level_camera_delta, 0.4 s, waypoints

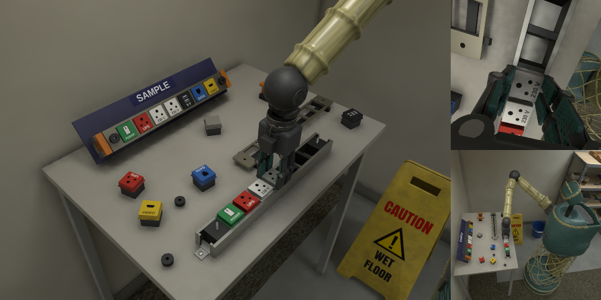R 126 609 627, 1 100 -1, 74 -1 -67, 42. Base. Camera 1523, 1 65 76, 100 -2 0

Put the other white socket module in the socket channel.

R499500500500500500512 B500500500
